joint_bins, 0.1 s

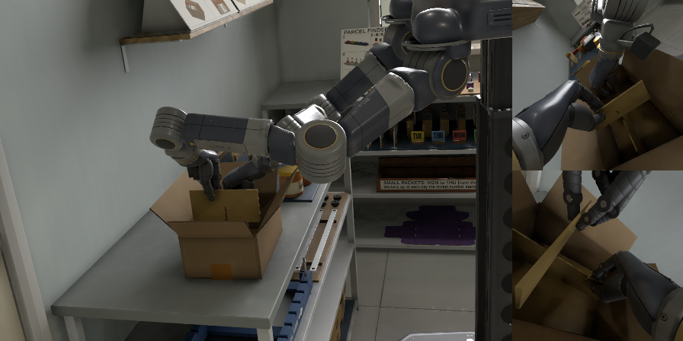R joints -11 55 -70 72 6 -91 84, 532 93 83, 13 -4 -99, 97 -21 14, 0, tips 15 39 124, 24 51 125, 8 51 125, -10 43 56, -22 42 51. L joints 32 73 -61 46 102 -96 -86, 571 184 171, -2 -11 -99, 16 98 -11, 0, tips 17 -38 124, 25 -51 126, 8 -50 125, -10 -43 55, -22 -42 50. Torso joints 549. Base. Camera 297 1455 668, 12 -94 -33, -99 -9 -11

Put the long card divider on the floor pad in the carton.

128 128 128 128 128 128 128 0 128 128 128 128 128 128 128 128 128 128 128 128 128 128 128 122 130 128 116 128 124 117 0 128 128 128 128 128 128 128 128 128 128 128 128 128 128 128 128 128 128 128
